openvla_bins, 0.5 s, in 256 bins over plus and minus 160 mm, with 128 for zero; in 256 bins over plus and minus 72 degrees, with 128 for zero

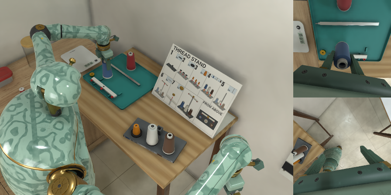R 236 286 980, 0 68 73, 29 70 -65, 110. L -218 -176 1684, 1 68 73, 54 62 -58, 45. Base. Camera 1236, 0 -68 -73

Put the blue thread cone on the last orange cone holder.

128 128 128 128 128 128 255 168 184 62 128 115 115 81 128 128 128
